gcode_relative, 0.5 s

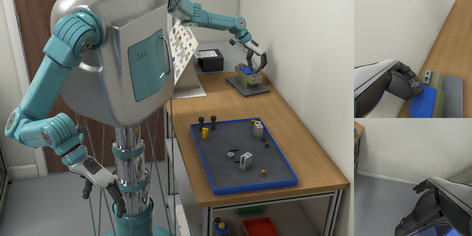R 287 -482 1093, 0 0 -100, 100 0 0, 96, tips 15 -12 123, 21 106 124, 4 106 125. L 212 740 957, 0 0 -100, -97 -22 0, 16, tips 22 -32 124, 24 -63 125, 6 -63 125. Base. Camera 910 -1150 1888, -44 73 -52, 86 51 -1

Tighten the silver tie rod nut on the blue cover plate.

T2 G91 G1 X0.5 Y-1.1 Z-0.2 A0.0 B0.3 C31.2 S24.8
T2 M100 (thumb) 2.2 6.5 0.9
T2 M100 (index) 0.3 -5.9 -0.3
T2 M100 (middle) -0.5 -5.3 0.8
